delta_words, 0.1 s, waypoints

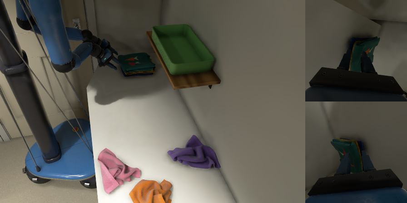R -164 870 1205, 69 70 21, -67 72 -21, 35. L -199 870 1320, 69 70 21, 67 -72 20, 32. Base. Camera 1759, 5 70 72, 100 -7 0

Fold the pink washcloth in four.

R left 13 up 16 near 3 tipnear 1 tipleft 4 L left 12 up 16 near 4 tipnear 1 tipleft 4 open 4 B500500500
